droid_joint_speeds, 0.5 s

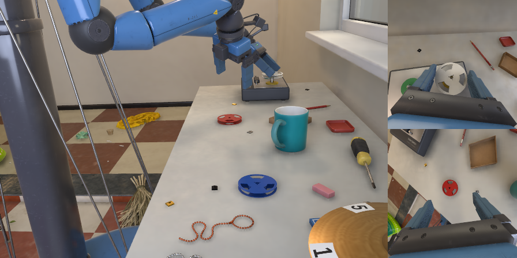R joints -25 4 100 20 -88 171, 442 40 157, 8 42 -90, 61 -74 -29, 94. L joints 27 17 65 43 -59 111, 624 351 103, 64 -32 -69, -45 -90 0, 75. Torso joints 753. Base. Camera 327 -923 355, -1 94 -34, 100 -2 -7

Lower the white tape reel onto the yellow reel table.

[0.00, 0.00, 0.00, 0.00, 0.00, 0.00, 0.00, 0.00, 0.04, -0.17, 0.06, 0.10, -0.11, 0.24, 0.000, 0.000, 0.000, 0.000]
